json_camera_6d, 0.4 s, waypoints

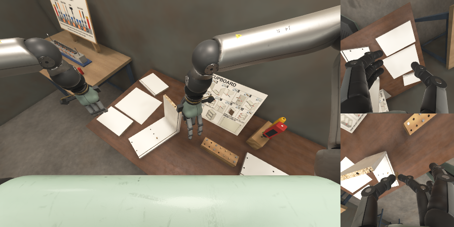R 73 30 559, -4 56 83, 40 77 -50, 3, tips 0 -12 144, 23 77 145, 0 9 146, -23 77 145. L -356 -46 618, -9 33 94, -44 -86 26, 64, tips 0 41 145, 23 -40 147, 0 -40 147, -23 -39 147. Base. Head 0 57. Camera 774, 0 -54 -84
{"right": {"position": [0.073, 0.030, 0.559], "rotation": [0.917, -0.309, 0.254, 0.398, 0.771, -0.497], "gripper": 0.003, "thumb": [0.000, -0.012, 0.144], "index": [0.023, 0.077, 0.145], "middle": [0.000, 0.009, 0.146], "ring": [-0.023, 0.077, 0.145]}, "left": {"position": [-0.356, -0.046, 0.618], "rotation": [-0.894, 0.390, -0.220, -0.439, -0.860, 0.262], "gripper": 0.064, "thumb": [0.000, 0.041, 0.145], "index": [0.023, -0.040, 0.147], "middle": [0.000, -0.040, 0.147], "ring": [-0.023, -0.039, 0.147]}, "base": [0.000, 0.000, 0.000], "head": [0.001, 1.000]}

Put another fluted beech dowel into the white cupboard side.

{"right": {"position": [0.027, 0.015, 0.568], "rotation": [0.990, 0.139, -0.029, -0.131, 0.813, -0.567], "gripper": 0.000, "thumb": [0.000, -0.008, 0.143], "index": [0.023, 0.077, 0.145], "middle": [0.000, 0.000, 0.143], "ring": [-0.023, 0.077, 0.145]}, "left": {"position": [-0.356, -0.046, 0.618], "rotation": [-0.895, 0.390, -0.219, -0.439, -0.860, 0.262], "gripper": 0.063, "thumb": [0.000, 0.041, 0.145], "index": [0.023, -0.040, 0.147], "middle": [0.000, -0.040, 0.147], "ring": [-0.023, -0.039, 0.147]}, "base": [0.000, 0.000, 0.000], "head": [0.001, 1.001]}
